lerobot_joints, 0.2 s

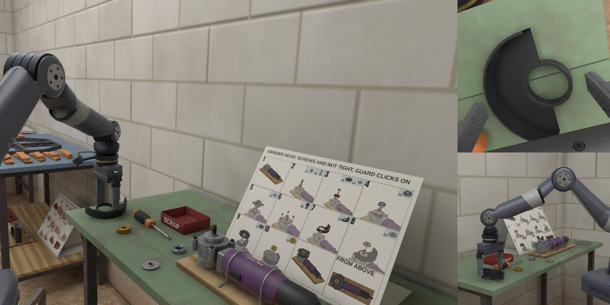R joints -62 55 57 -1 68 38, 338 515 45, 1 0 -100, -41 91 0, 110. Torso joints 453. Camera 348 -617 411, 32 93 -17, 95 -32 6
{"j1.pos": -61.8, "j2.pos": 55.0, "j3.pos": 56.8, "j4.pos": -0.6, "j5.pos": 67.8, "j6.pos": 38.1, "grip.pos": 100, "t1.pos": 453.4}

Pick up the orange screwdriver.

{"j1.pos": -61.1, "j2.pos": 53.4, "j3.pos": 55.7, "j4.pos": -0.1, "j5.pos": 70.6, "j6.pos": 45.7, "grip.pos": 88, "t1.pos": 453.3}
